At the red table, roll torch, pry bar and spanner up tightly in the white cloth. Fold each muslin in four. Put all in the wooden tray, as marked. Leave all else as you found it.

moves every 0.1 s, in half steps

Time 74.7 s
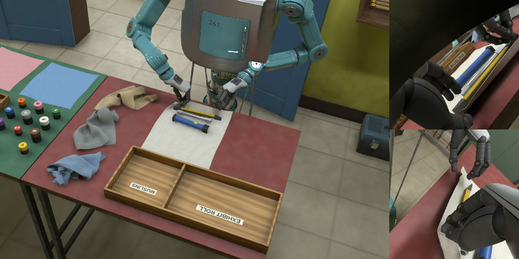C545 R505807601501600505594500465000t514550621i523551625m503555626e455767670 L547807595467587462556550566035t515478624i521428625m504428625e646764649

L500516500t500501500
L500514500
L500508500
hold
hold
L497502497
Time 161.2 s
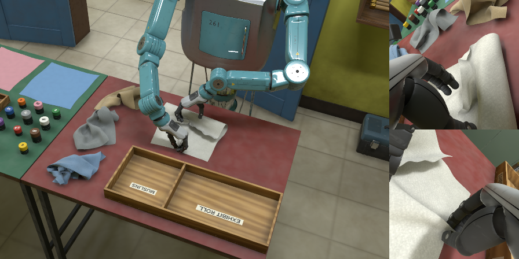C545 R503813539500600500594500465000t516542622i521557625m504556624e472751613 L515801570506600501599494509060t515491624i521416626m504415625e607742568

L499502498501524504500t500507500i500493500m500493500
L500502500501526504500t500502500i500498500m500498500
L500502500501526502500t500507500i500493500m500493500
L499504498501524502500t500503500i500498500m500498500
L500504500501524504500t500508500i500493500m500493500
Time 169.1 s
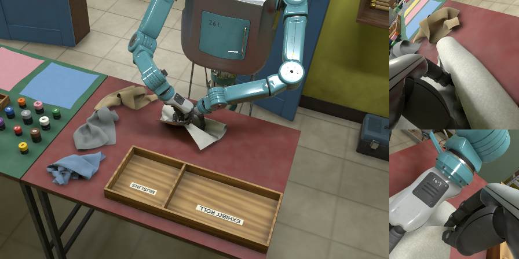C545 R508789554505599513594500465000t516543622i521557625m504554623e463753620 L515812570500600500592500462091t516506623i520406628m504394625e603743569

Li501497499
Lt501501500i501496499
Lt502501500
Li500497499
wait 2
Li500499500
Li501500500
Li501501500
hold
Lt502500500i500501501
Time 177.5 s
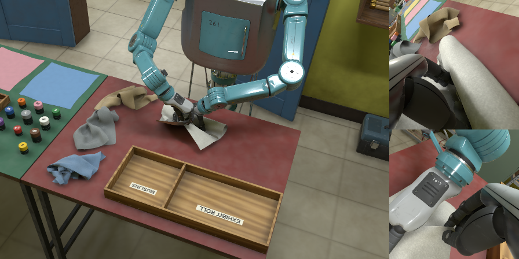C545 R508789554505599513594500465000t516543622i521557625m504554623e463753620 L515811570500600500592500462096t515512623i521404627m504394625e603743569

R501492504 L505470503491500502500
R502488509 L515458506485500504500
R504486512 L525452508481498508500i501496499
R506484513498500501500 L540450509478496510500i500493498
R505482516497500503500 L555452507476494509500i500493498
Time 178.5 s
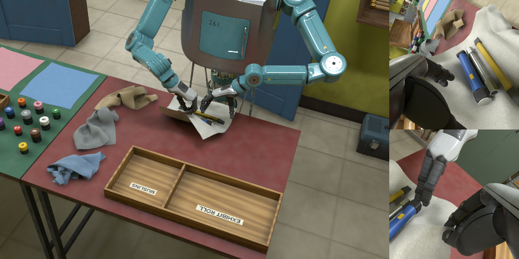C545 R510782561502600506594500465000t516543622i521557625m504554623e460756626 L544792568491597476597503475096t515512623i521395625m504395625e639734571

R509492521494500502500 L595490477503484503500t500497501i500503501m500503500
R510494525491500505500 L595490475504480502500
R511494532487500506500 L591492473507476502500t500493501i500503501
R512494534482500507500 L587494474510472502500i500504500m500505500
R513496536482498507500 L581496473513472503500t500495500m500505500
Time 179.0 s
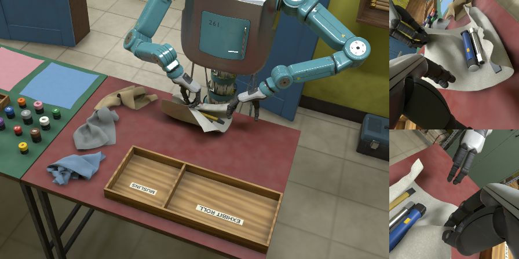C545 R513781569497600494594500465000t516543622i521557625m504554623e457759632 L568790562493598480600506496089t515504624i521401626m504400625e660724583

R512498531487498506500 L569496478511476501500t500497500i500504500m500505500
R509498527490500503500 L556496480508482501500i501500500m500501500
R505498516494500502500 L532498489503490500500t500492501i500504501m500503500
L511500494500496500500t500498500i500501500m500501500
Lt500495500i500503500m500503500
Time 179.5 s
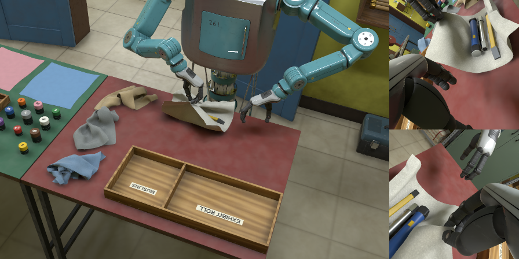C545 R515780573495599488594501466000t516543622i521557625m504554623e456761637 L578790559494598484599507507080t515499625i521404626m504404625e668718590

Lt500504499i500500499m500501500
hold
Lt500504500m500499500
hold
hold
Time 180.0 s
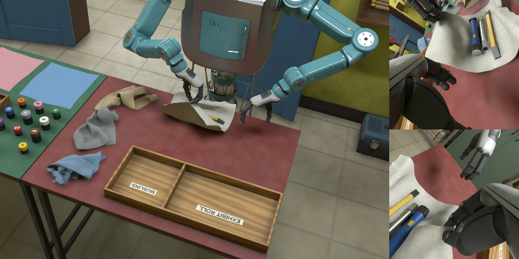C545 R515780573495599488594501466000t516543622i521557625m504554623e456761637 L578790559494598484599507507083t515502624i521404625m504404625e668718590

hold
hold
hold
hold
R495508484503500497500 L489498509497504500500t500501500i500498500m500499500
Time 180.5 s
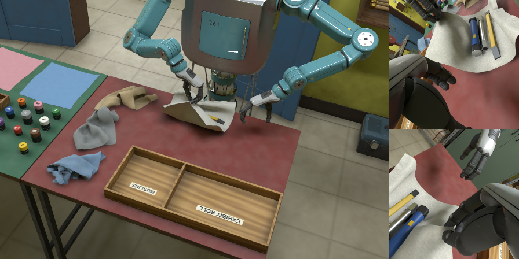C545 R514780573495599488594500466000t516543622i521557625m504554623e456761637 L577790559494598483599507507083t515502625i521404625m504404625e667718590

R487516464507500497500 L478496518494508499500t500503500i500497500m500497500e492502491
R481524451512500496500 L469496525491512502500t500504500i500496500m500496500
R479528445513500494500 L463496530488516502500t500502500i500498500m500498500
R478534444509500495500 L459496535487516500500t500504499i500497500m500496500
R479536445 L453496538487516500500t500502500
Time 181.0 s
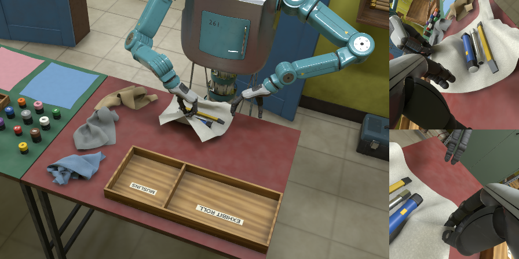C545 R509788559499600497594500466000t516543622i521557625m504554623e458758630 L568788566491596475600507494093t515507624i521399625m504399625e664721587

R480540449496502501500 L450498540489518499500t500504499i500496500m500495500
R482538453493502503500 L450498543489518499500t500501500i500499500m500499500
R483532457491500505500 L453498540489514499500t500503499i500498499m500497500
R486526460490500503500 L455500539490512500500i500499500
R487518464491500502500 L458502537492510499500
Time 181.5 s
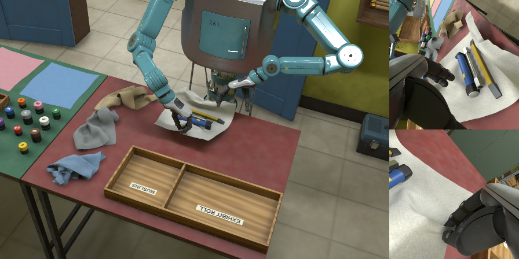C545 R505797548497600491594500465000t516543622i521557625m504554623e462756625 L555788576488594467598505480096t515511623i522395624m504395625e656731582

R488510466494500502500 L460502533493508501500
R488506469494500502500 L463502530493508501500
R488506469494500502500 L463504530493508501500
R488504469494500502500 L464504532492508499500e459530487
R489504470494500502500 L463504530492506499500
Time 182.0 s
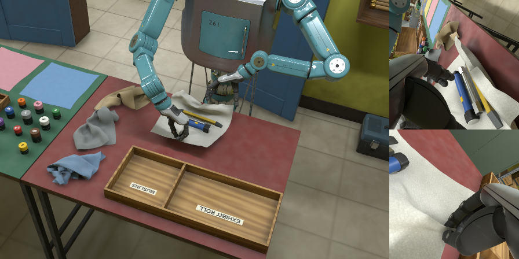C545 R502798539496599487594500466000t516543622i521557625m504554623e464754620 L545789584486591461596503473096t515512623i522395625m504395625e646740580

R489502470 L466504528494506499500
R490502472496502501500 L467504526494506499500
R491502476497502503500 L472502523494506499500
R492504481497500503500 L478502520496504501500
R496502488 L487502513497502500500
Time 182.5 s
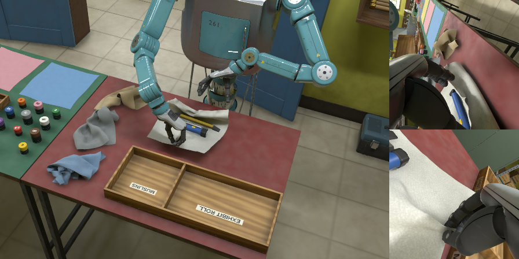C545 R499799533494599484594500465000t516543622i521557625m504554623e466751616 L538790590484589457595502469096t515512623i522395625m504395625e636746579

hold
hold
hold
hold
hold
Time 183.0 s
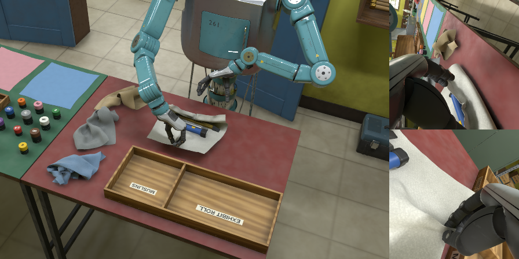C545 R500799533494598484594500465000t516543622i521557625m504554623e466751615 L538790590485589457595501469096t515512623i522395625m504395625e635747579

hold
hold
hold
hold
hold
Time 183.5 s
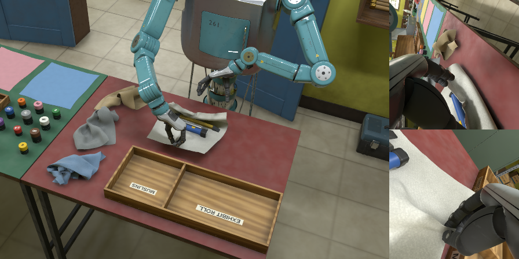C545 R500799533494598484594500465000t516543622i521557625m504554623e466751615 L538790590485589457595501469096t515512623i522395625m504395625e635747579

hold
hold
hold
hold
hold
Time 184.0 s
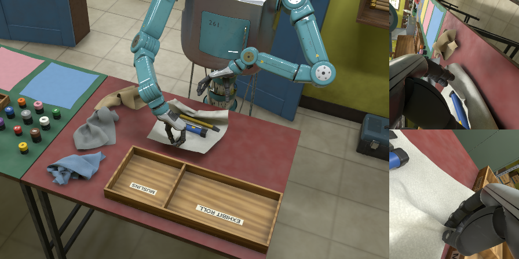C545 R500799533494598484594500465000t516543622i521557625m504554623e466751615 L538790590485589457595501469096t515512623i522395625m504395625e635747579

hold
hold
hold
hold
hold
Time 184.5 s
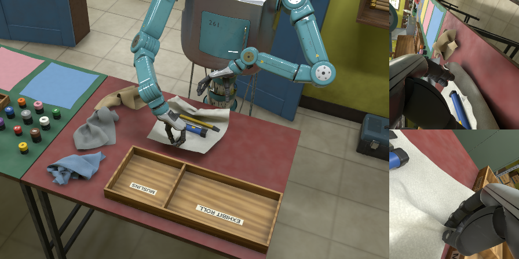C545 R500799533494598484594500465000t516543622i521557625m504554623e466751615 L538790590485589457595501469096t515512623i522395625m504395625e635747579

hold
hold
hold
hold
hold
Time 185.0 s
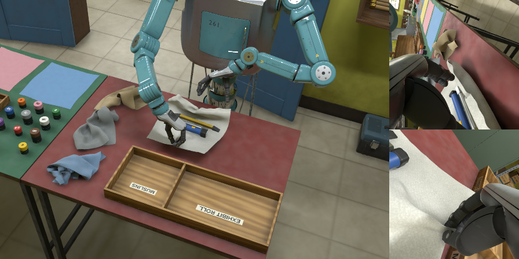C545 R500799533494598484594500465000t516543622i521557625m504554623e466751615 L538790590485589457595501469096t515512623i522395625m504395625e635747579

hold
hold
hold
hold
hold
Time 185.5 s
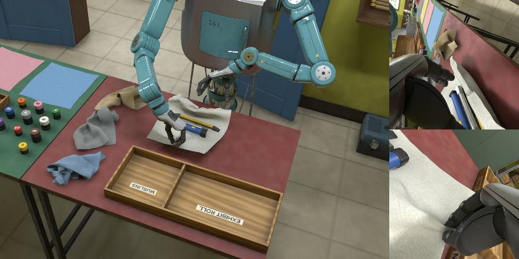C545 R500799533494598484594500465000t516543622i521557625m504554623e466751615 L538790590485589457595501469096t515512623i522395625m504395625e635747579

hold
hold
hold
R501496502 L502500499505498503500t500499500m500501500
R502492506 L502502499511492507500t500498501i500502501m500502500
R502490509502500499500 L503502497516486510500
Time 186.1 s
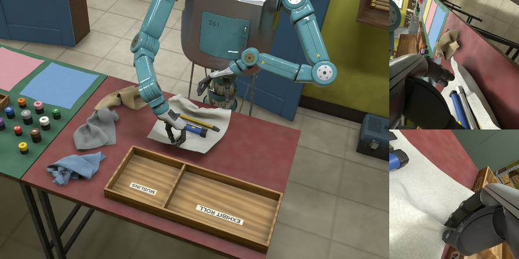C545 R500798533494598484594500465000t516543622i521557625m504554623e466751616 L538790590484590460596505471096t515511623i521396625m504395625e637747579

R502488509 L506502498521482514500t500497501m500503500
R503486510504500499500 L506502498523482515500i500502500
R504486512 L506502498523482515500t500497501i500503500m500503500
R504486512503500500500 L506502498523480515500t500496501i500502500m500501500
R504488512504500499500 L507504497523480515500t500492501i500504501m500502500
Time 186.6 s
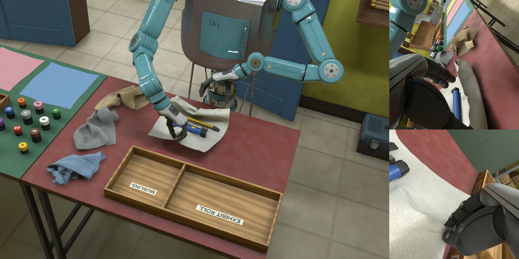C545 R501795536495599486594500465000t516543622i521557625m504554623e464751617 L539790590477594475597521490092t515507625i521400625m504399625e644748585

R504486512 L506504498523480515500t500499500i500501500m500501500
R504486512503500497500 L506502498523482515500t500496501i500505501m500503500
R504486512 L506502498523482515500t500502499i500500499
R504486512504500499500 L506504498523480515500t500499500i499500500m500501500
R504486512 L506506501523480515500t500493501i500503501m500502501
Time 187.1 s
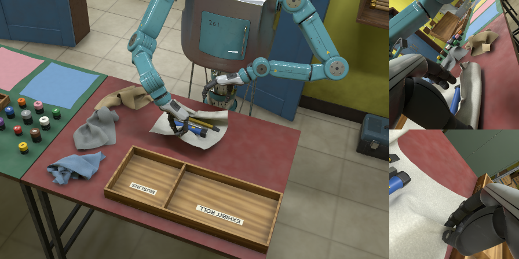C545 R502791539496599489594500465000t516543622i521557625m504553623e463751618 L540791590467594491593534513086t515503625i521403626m504401625e651749592

R506486513504500499500 L505506503523480515500t500499499i500504500m500505500
R507488515 L504506505523480515500t500499499i500503499
R507488515503500497500 L504506505523482515500t500501499m500504500
R505488516 L504508505523482515500t500497500i500502500m500504500
R505488516504500499500 L504508505523480515500t500496500m500502500
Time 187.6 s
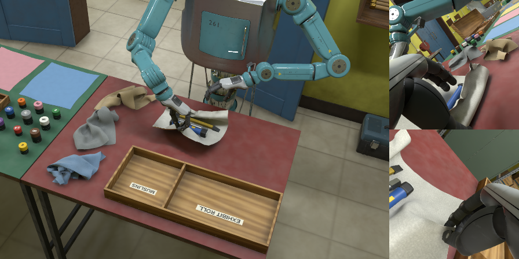C545 R504788543497600492594500465000t516543622i521557625m504553622e462752620 L541792592454589503583541537078t515500625i521407625m504407625e655752602

R505488516 L502508506523480515500t500489501i500507501m500504500
R505488516504500499500 L502508506523480515500t500498500i500504500m500504500
R505488516 L502508506523480515500t500498500m500505500
R507488515503500497500 L502508506523480515500t500500499i500502499m500505500
R508488517 L501510507523482515500i500503500m500504500
